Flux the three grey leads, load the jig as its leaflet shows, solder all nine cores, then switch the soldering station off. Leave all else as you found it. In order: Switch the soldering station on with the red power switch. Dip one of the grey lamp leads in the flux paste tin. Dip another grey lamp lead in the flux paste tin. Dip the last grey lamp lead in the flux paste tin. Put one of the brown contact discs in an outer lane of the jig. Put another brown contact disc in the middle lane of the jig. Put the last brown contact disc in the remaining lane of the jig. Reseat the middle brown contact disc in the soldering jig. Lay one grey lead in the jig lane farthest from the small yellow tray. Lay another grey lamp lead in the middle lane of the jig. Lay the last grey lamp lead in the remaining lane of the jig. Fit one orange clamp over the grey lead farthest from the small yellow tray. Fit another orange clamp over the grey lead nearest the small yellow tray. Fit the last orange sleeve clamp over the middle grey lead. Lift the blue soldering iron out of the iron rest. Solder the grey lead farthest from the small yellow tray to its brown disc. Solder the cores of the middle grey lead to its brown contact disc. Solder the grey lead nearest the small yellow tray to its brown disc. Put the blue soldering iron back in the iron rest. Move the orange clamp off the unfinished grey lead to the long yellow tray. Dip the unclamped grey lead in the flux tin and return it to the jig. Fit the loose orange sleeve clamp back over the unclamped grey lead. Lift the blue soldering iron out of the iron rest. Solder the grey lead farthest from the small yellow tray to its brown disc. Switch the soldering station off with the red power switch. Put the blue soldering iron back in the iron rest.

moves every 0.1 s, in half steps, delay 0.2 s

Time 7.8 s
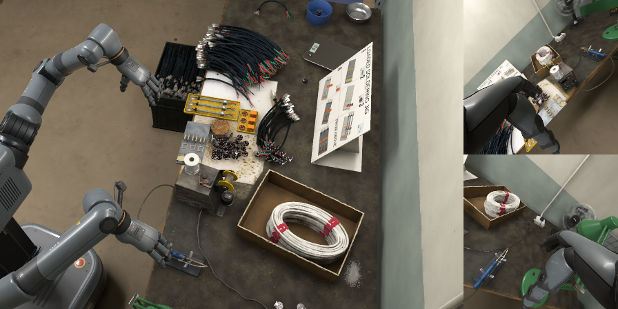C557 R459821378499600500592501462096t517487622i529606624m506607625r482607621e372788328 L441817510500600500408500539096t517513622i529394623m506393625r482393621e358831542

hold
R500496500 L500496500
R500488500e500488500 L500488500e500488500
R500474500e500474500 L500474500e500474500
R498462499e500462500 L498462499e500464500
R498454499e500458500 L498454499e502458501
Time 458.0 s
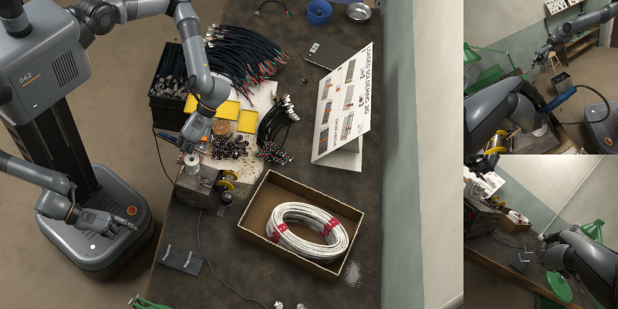C557 R428854400541591490586458472000t535577594i530610621m506540564r487537560e313821457 L479835471476597504536505593012t518468623i525439624m506439624r486441621e472775572

R482466409502516515500e530510455 L491496393498500487500
R482466409502516515500 L491496393498500485500
R483468413504516514500 L491498393498498485500
R486474429503514511500 L491500393498498487500
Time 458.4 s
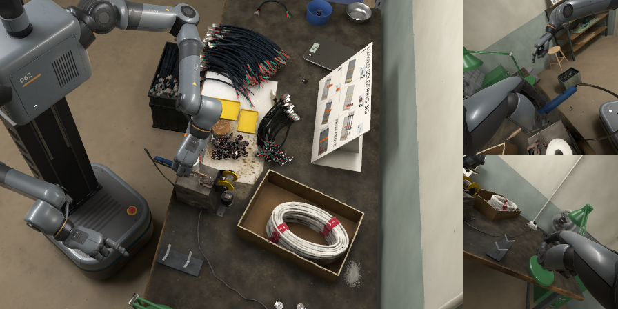C557 R423847381530595488586468461000t535577594i530610621m506540564r487537560e318823447 L477834448486599502535503593012t518468623i525439624m506439624r486441621e477783555

R490480451501510509500 L491504393497500489500
R495488475 L494518396493500489500
L495532400488500492500
L496550411484500499500
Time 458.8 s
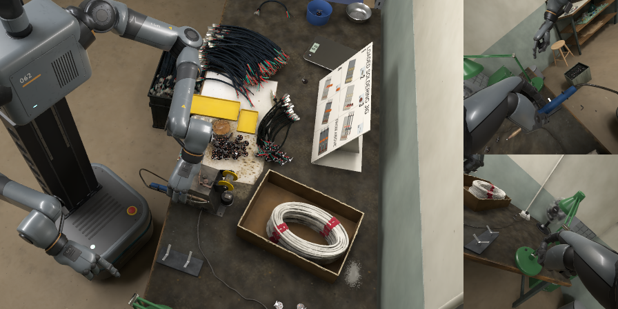C557 R421843369523597488585474454000t535577594i530610621m506540564r487537560e322823439 L476836424494600499535503594012t518468623i525439624m506439624r486441621e479788535

L499566420478500504500
L502582432475500507500
L503592442472500508500
L503598455472500508500
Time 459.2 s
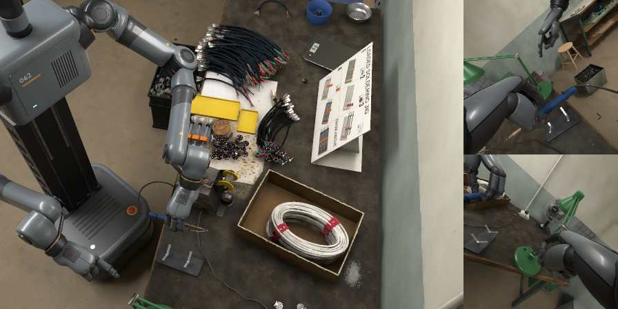C557 R421842369523597488585474454000t535577594i530610621m506540564r487537560e322823439 L476848406492599485535517592012t518468623i525439624m506439624r486441621e473795521

L503598463476502509500
L501584477486500506500
L499564491493500502500
L500534500
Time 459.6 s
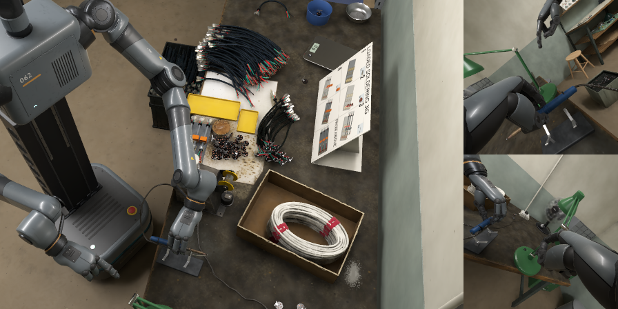C557 R421843369523597488585474454000t535577594i530610621m506540564r487537560e322823439 L476867397486594469533534588012t518468623i525439624m506439624r486441621e464802510

L499512502
hold
hold
hold
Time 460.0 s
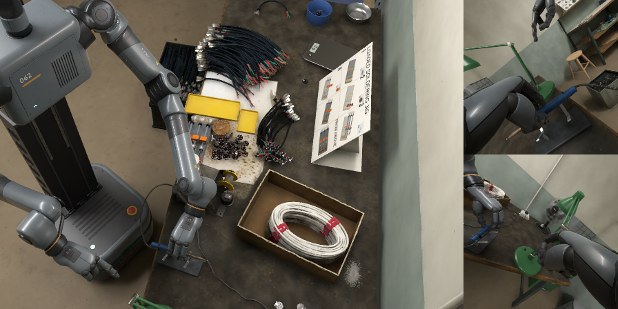C557 R421843369523597488585474454000t535577594i530610621m506540564r487537560e322823439 L476872397486594468533535588012t518468623i525439624m506439624r486441621e461803508

L500512500
L499526502500502500500
L498530499498504499500
L500526500
